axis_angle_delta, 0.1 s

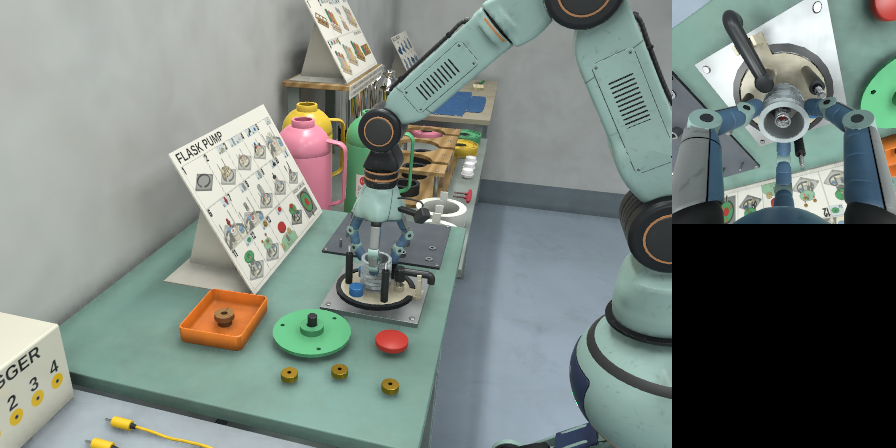R 413 -6 75, 1 0 -100, 81 58 0, 51, tips 0 -34 146, 29 17 147, -30 16 146. Base. Camera 222 915 568, 26 -87 -41, -96 -29 1

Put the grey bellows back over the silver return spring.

position: 0.0 0.0 -0.4; gripper: 2.3; thumb: 0.0 1.0 -0.3; index: -1.5 -0.7 -0.5; middle: 1.4 -0.7 -0.5
base: 0.0 0.0 0.0
